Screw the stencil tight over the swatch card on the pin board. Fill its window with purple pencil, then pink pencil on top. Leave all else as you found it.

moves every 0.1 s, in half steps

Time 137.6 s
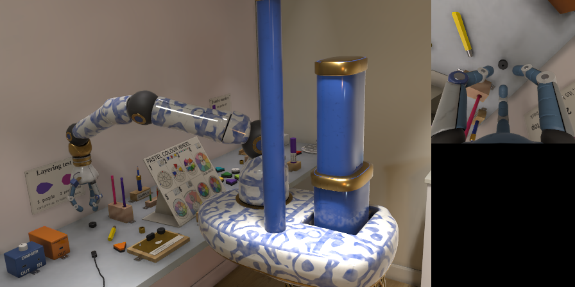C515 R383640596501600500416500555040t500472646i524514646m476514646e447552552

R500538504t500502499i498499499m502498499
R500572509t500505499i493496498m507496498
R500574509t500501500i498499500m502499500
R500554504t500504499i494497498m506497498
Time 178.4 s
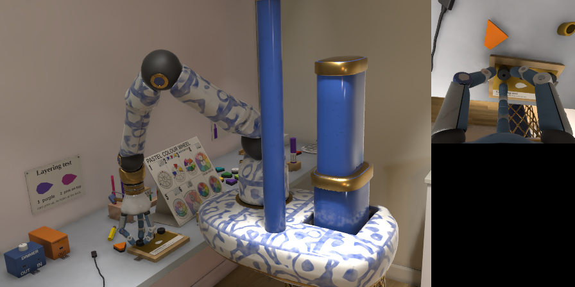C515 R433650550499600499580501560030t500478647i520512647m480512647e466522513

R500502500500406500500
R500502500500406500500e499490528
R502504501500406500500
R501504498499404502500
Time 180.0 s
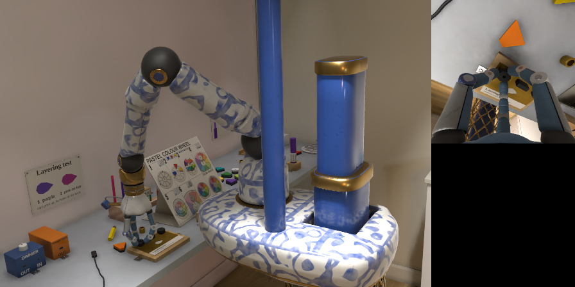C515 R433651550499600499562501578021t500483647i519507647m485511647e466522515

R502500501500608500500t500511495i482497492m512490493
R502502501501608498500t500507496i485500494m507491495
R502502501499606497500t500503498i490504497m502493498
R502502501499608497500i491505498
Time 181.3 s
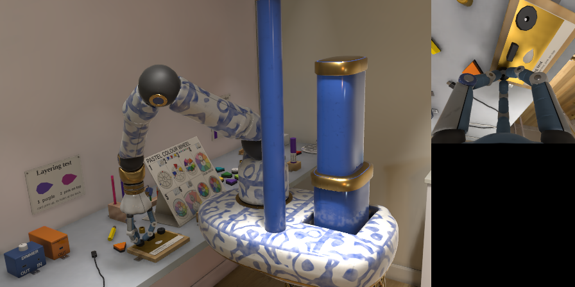C515 R433650550499600499568500426013t500488644i516505645m488508645e466531501

hold
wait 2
R500498500501500498500i488497495
Rt500501499i492499497m504497497
R501498498503496499500t500494501i500504500m496501500
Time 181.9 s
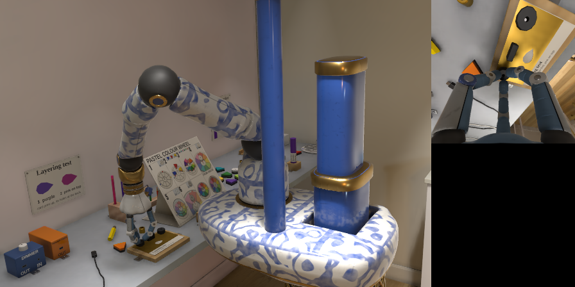C515 R433650550500600500568500427013t500487644i515505645m488508645e466531501

R501498498502486501500t500489502i505506501m492503502
R500498500500454500500i506507502m491504503
R499500502498420499500
R500500500500406500500i502502501m497502501
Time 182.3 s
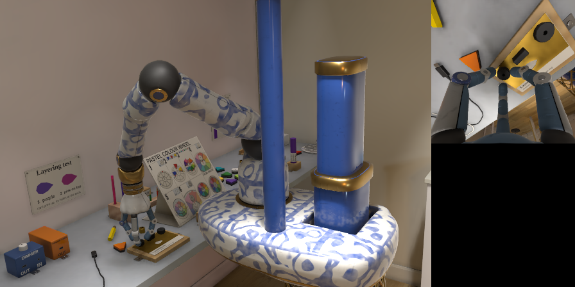C515 R433650550500600500593500462030t500477646i520512647m480511647e466529504

R500500500500404500500e501482522
R502500501500404500500
R500500500500404500500
R500498500500404500500
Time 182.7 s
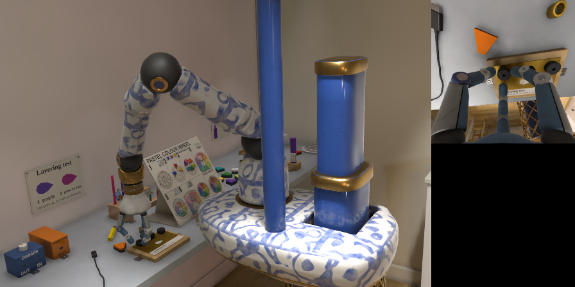C515 R433650550500600500594500535031t500477646i520512647m479512647e466524510

R500500500500404500500
R500500500498404499500
R500500500498404499500
R500498500500404500500e502488529
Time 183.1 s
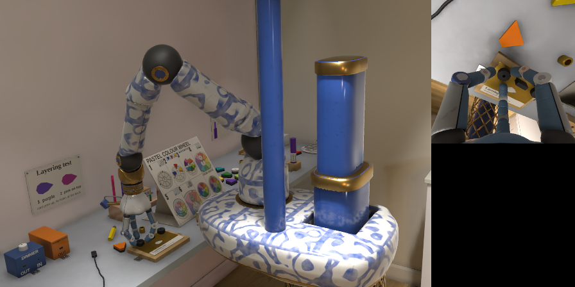C515 R432650550500600500545500589031t500477646i520512647m479512647e467520518

R501500503500410500500
R500508500500444500500
R500516500
R500514500500498500500
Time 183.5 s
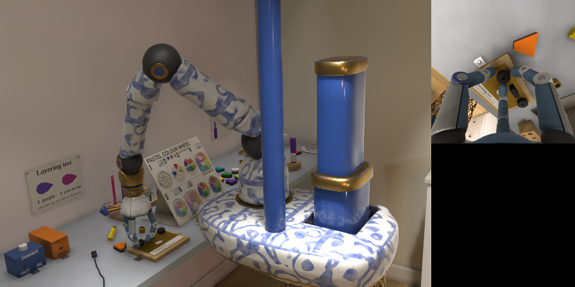C515 R432652550500600500512500599031t500477646i520512647m479512647e466520522

hold
R502502501
hold
R500500500
hold
Rt500502500i497498500m503498500
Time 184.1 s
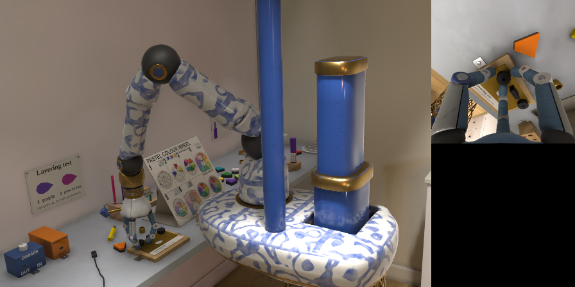C515 R433653550500600500512500599031t500477646i520512647m480512647e465520522

R500500500500502500500t500504500i496497500m505497500
Ri495497500
R500500500500504500500t500504501i495497500m505497500
R500500500500506500500t500504500i499500499m500500499
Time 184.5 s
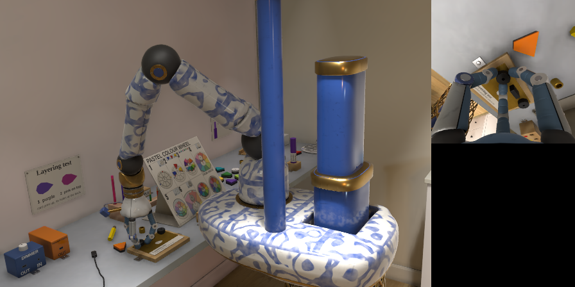C515 R433652550500600500515500599024t500480647i517510648m482510648e465520522

R500500500500510500500t500501500i497499499m503498499
R500500500500514500500t500510495i484491492m515491492
R500500500500522500500t500520489i472485482m527484482
R500500500500530500500t500526484i466481474m534480474
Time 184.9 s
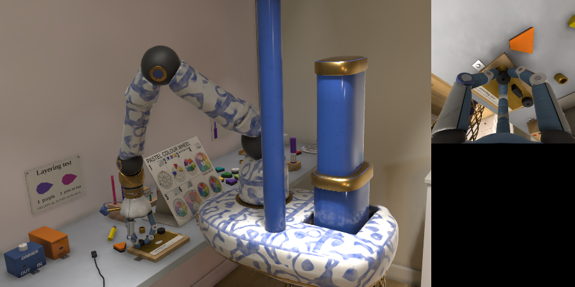C515 R433653550500600500529500596020t500483646i516508647m484510646e465521521

R500500500500532500500
R500498500500534500500t500524485i466483474m532480475
R498498499500534500500m530479476
R498498499499532502500i465486475
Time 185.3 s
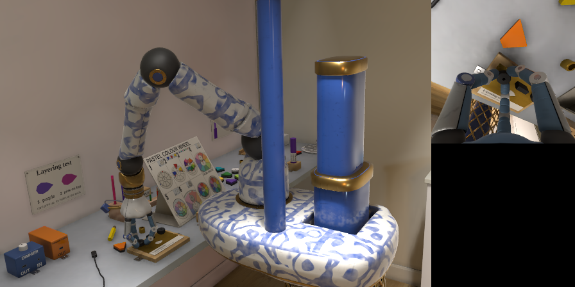C515 R433653550500600500552500585019t500484645i518505646m488512646e465522518

R497498501499532502500i464487475m527477476
R497498501500534500500t500523486i463489475m526475477
R497498501500534500500
R497498501500534500500i461492475m523472477e500508480
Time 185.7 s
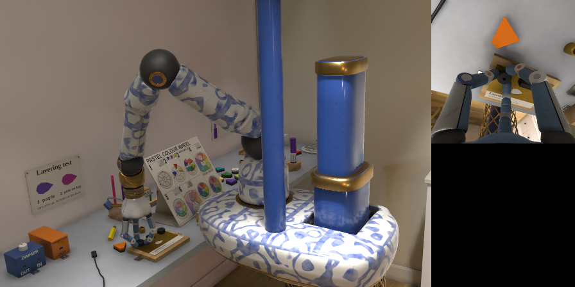C515 R433653549500600500571500570019t500484645i519502646m491515645e465523516

R498498504500536500500i460494474m522471477
R499498502500534500500t501523486m522469477
R500498500500524500500t501523486i461497475m522467476
R501498498500516500500
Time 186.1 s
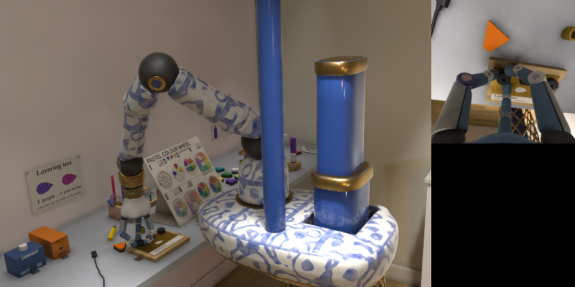C515 R432653550500600500584500554019t500484645i517502645m490515646e464525513

R501498498500512500500t501523486i461499476m521466475
R500498500500512500500
R501498498500512500500t501523486i461500476m520464475
R501498498500514500500t501523486i461500476m521463474
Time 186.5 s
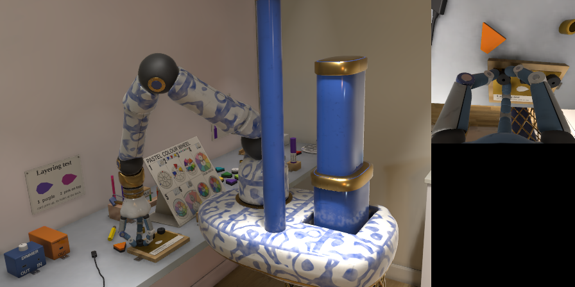C515 R432653550500600500589500546018t500484645i517503645m488515646e464525513

R501498498500522500500t501523486i461501476m521463474
R501498498500528500500t502523486m520462474
R501498498500520500500t502523486i460503476m520461473
Rt502523485i460504476m519460473
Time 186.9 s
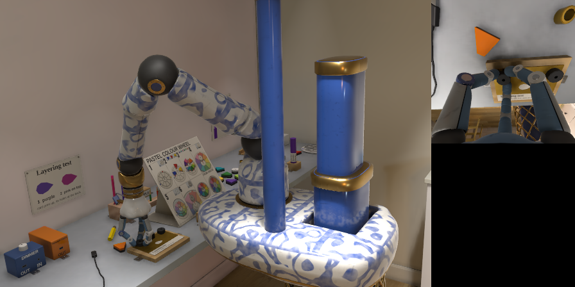C515 R432653550500600500594500533018t500484645i516502645m489516646e464526511

Rt502523486i460505477
Rt502523486
R500500500500500500500t502523486i460505476
Rt502523486
Rt502523486
Rt502523486
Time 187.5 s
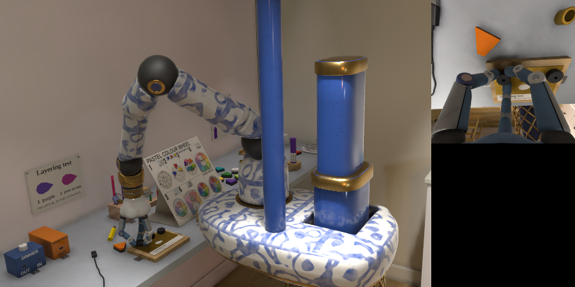C515 R432653550500600500594500535018t500484645i516502645m489516646e464526511

R500500500500500500500t502523486
Rt502523486
Rt502523486
Rt502523486i460504476
Rt502522487i461503476m520462473
R501498498500504500500t501511495i479499490m514479489
R503496497502508501500t500499500i500500501m501500500
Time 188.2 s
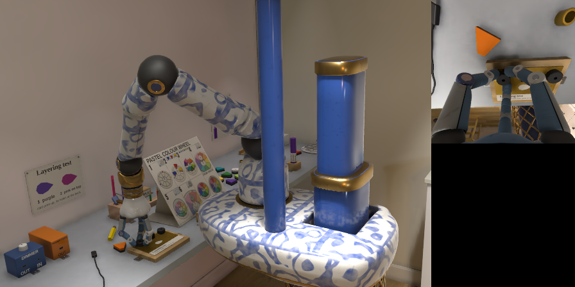C515 R432653550501600500594499535018t500484645i516502645m489516646e464526512

Ri501501500m499500500
Rt500499500i500502500m498500500
Rt500499499i500503499m497500500
Rt500498499i500503499m497500500
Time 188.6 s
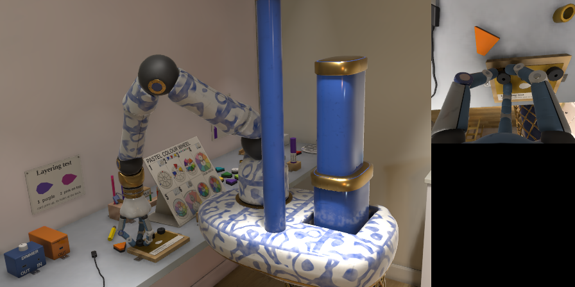C515 R433652550500600500595500533025t500481645i520502646m487518646e465526511

Ri500504499m497500500
Rt500499500
Rt500501500i499503500
R500498500
R500496500
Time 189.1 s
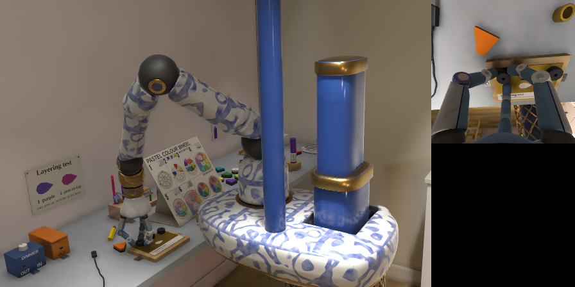C515 R433652550500600500595499532026t500480645i520505645m485518646e465526511

R500494500
Ri498500500
Ri498499500
hold
Ri499498499
Ri499498499
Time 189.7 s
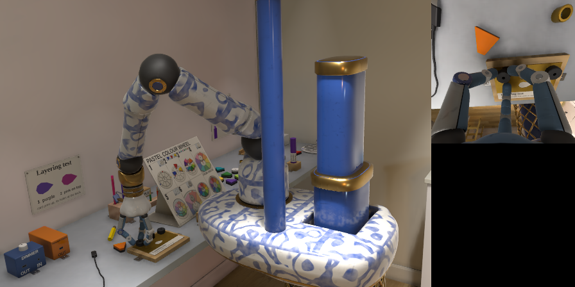C515 R433652550500600500595499532026t500480645i520505646m485518646e465525511

R500482500
R500456500499498502500
R500458500500470500500t500500501i501501500m498499500
R500480500500426500500t500498501i501504501m497497500
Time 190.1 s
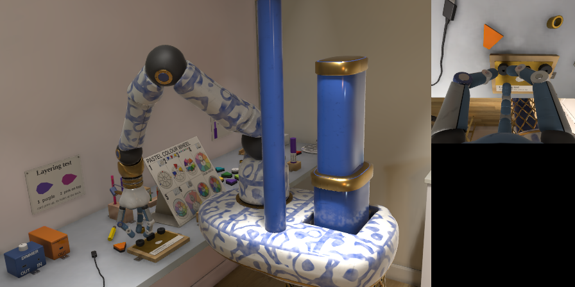C515 R433645550500600500587500549026t500481645i519505645m484517646e469521511

R500496500498400499500t500497501i501506501m496496500
R502500501498396499500t500497501m497496500
R500500500500394500500i500504501
R500500500500394500500
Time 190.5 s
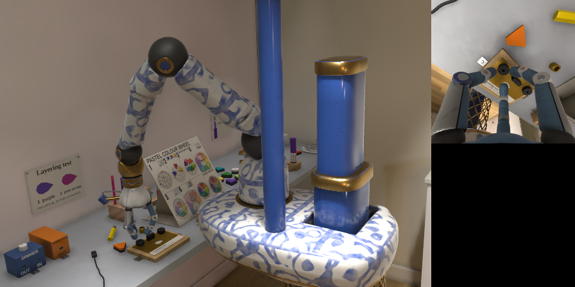C515 R433645550500600500525500597029t500478646i520511646m481513646e470516520

R490476513500414500500m499499500e510484526
R476444533500444500500e521478518
R466430553500462500500
R457438568498468499500
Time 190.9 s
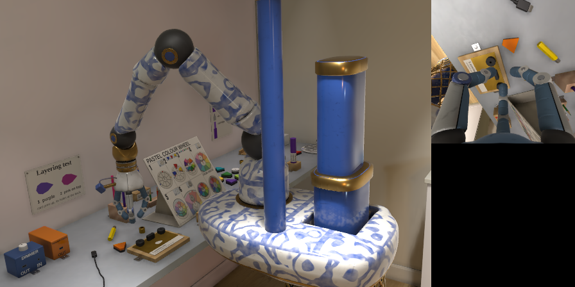C515 R427633559500600500482500598030t500477646i520511647m480512646e474512526

R454444574498468499500
R457444577500468500500
R461440577502468501500
R464438576500468500500
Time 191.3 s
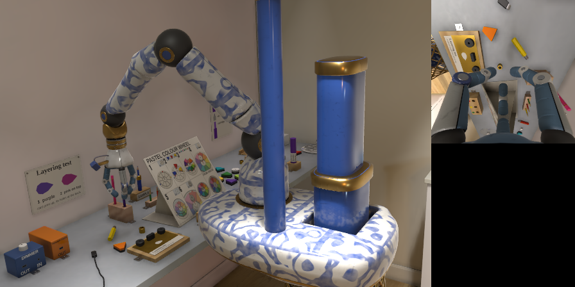C515 R418620576500600500458500591030t500477646i520511647m480512646e472512535

R465438579500468500500
R468444582500468500500
R473462586500468500500
R479484591502468501500
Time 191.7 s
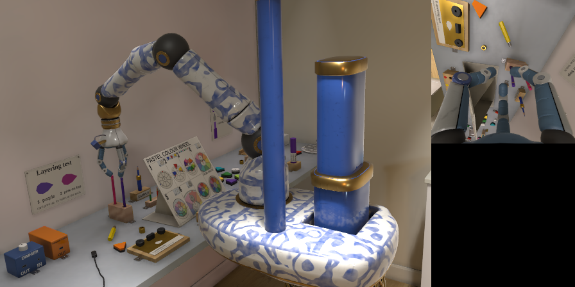C515 R411609595501600500437501577030t500477646i520512647m480512646e470514546

R487502584501478503500
R493512565499492502500
R498512539500498500500
R500506515
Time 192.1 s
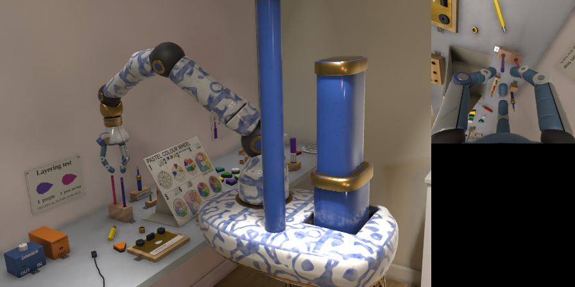C515 R410611607501600499431501573030t500477646i520512647m480512646e466520555

hold
hold
hold
R501526503t500503500i497498499m502499500e488510497
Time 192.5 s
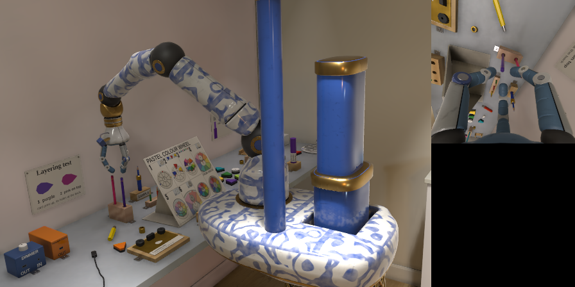C515 R410612607500600500431500573030t500477646i520511647m480512646e466520555

R501556507t500502499i496497498m503498499
R500574504t500511496i485491493m514492494
R501578503t500501500i499500500m502499500
R500578500t500507498i492496497m508495497
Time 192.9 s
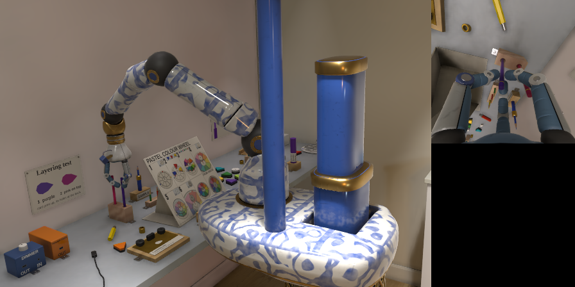C515 R410629608501600500431501573014t500484645i512507644m487508644e461526557

R502576501t500496502i506504503m495503503
R503564499t500497502
R501546498i506503503m495503503
R500524500
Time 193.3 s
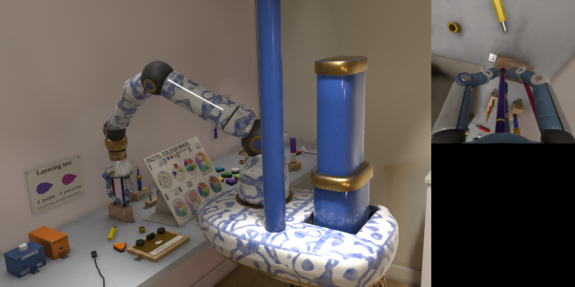C515 R410641608501600500431501573022t500481647i516509646m484510646e457533560

hold
hold
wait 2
R500504500
R500508500
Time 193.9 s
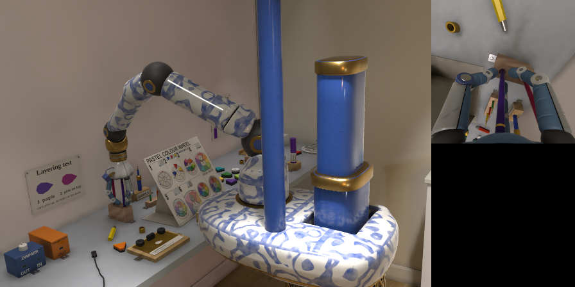C515 R410642608500600500431500573023t500481647i517510647m483510647e457533560

R500510500
R500510500
R500512500
R500498500
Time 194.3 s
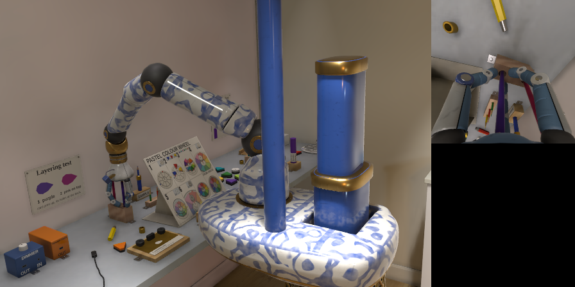C515 R410643608500600500431500573023t500481647i517510647m483510647e456534560

hold
hold
hold
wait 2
R501502498t500506500i496498500m504497500
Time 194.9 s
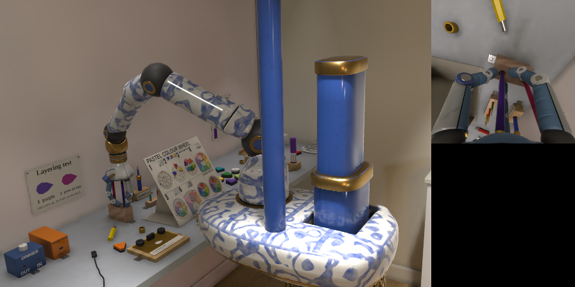C515 R410643608500600500431500573023t500481647i517510647m483510647e457534560

hold
R501502498t500506500i496498500m505497500
Rt500506500i495497500m505497500
Rt500505500m505497500
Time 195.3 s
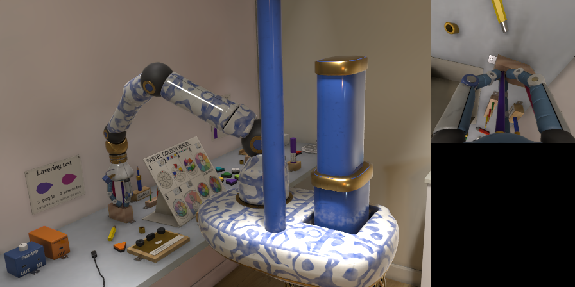C515 R410643608500600500431500573010t500488647i512507647m489506647e457534560

Rt500501500i495497500m505497500
Ri495497500m505497500
Ri495497500m501500499
Rt500515492i485492490m516491489
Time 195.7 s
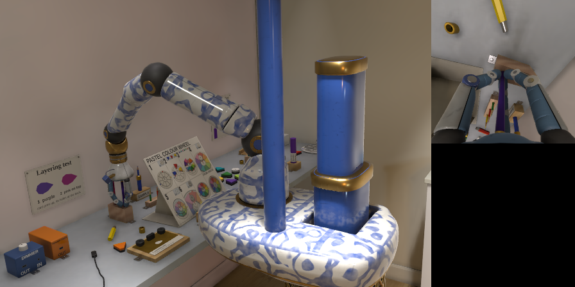C515 R410643608500600500431500573006t500488647i509505648m491505648e457534560

Rt500527483i472484475m530483474
Rt500535474i463479460m538478460
Rt500531478i466480466m536479465
Rt500525483i472483475m530482473
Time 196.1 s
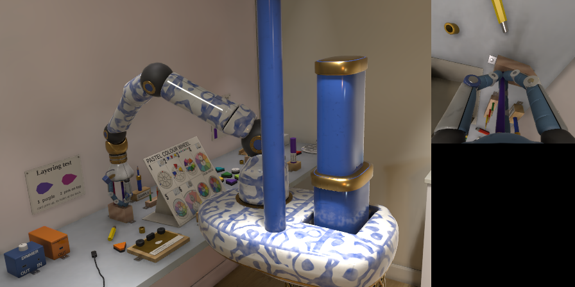C515 R410643608500600500431500573002t500491646i507504646m492505646e457534560

Rt500524485i474484477m529482476
hold
R502494501
R502460501
R500422500
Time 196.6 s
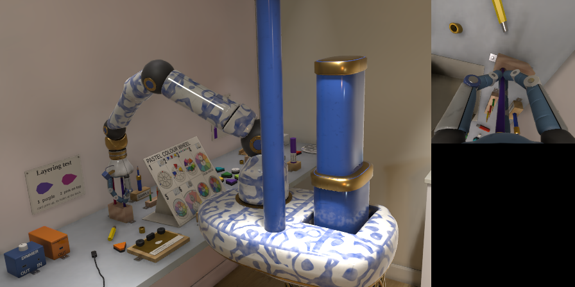C515 R410637608500600500431500573002t500490647i507504646m492505646e458532559

R502404490t500527482i470482472m531480471
R507408475500500500500t500530479i467481467m534478466
R515450441t500532476i465479463m537477461
R525494410
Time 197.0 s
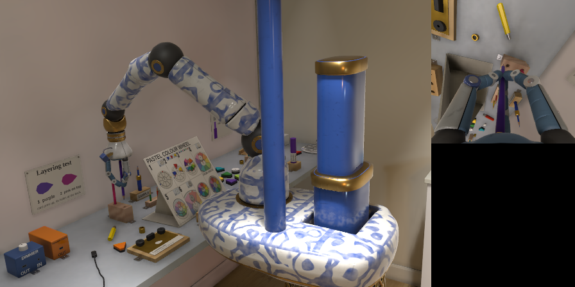C515 R413623598499600500431499573002t500491646i507504646m492505646e465520553

R528510397t500530478i467480466m535478464
R531506396t500527481i470482471m532479469
R534496395t500528480i469481470
R535488397t500531477i466480465m535477463e541464442
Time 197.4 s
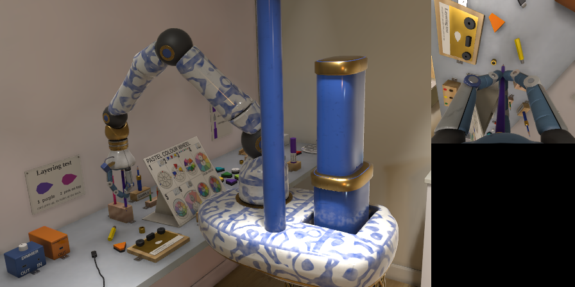C515 R420623575499600500431499573002t500491646i507504646m492505646e472511541

R538486399t500532476i465479463m537476461
R546488407
R571500439
R594514472
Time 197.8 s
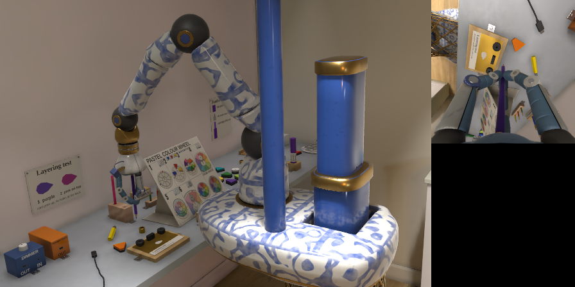C515 R433622558499600500431499573002t500491646i507504646m492505646e484503532

R596532490
R580546496
R548554500t500530478i467480466m534477464
R517552501i466480465m535477463
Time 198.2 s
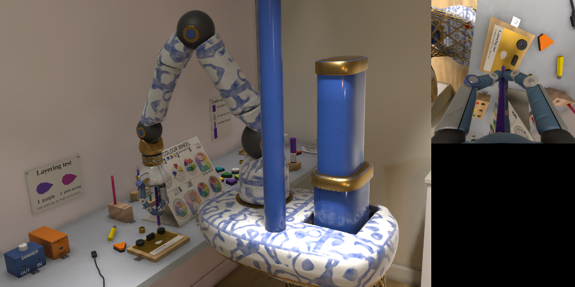C515 R448633557500600500431500573002t500491646i507504646m492505646e487501534

R502532501t500532476i465479463m536476461
hold
Rt500530478i467480466m534477464
Rt499525484i472483475m529479473
R500500500t499524485i474484477m527480475
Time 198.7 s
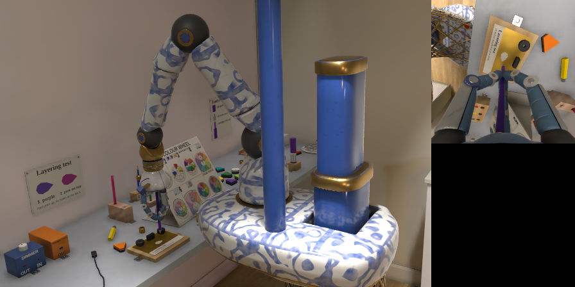C515 R447635557500600500431500573002t500490646i507504646m492505647e484503535

hold
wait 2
R500500500
R500504496
R499508493
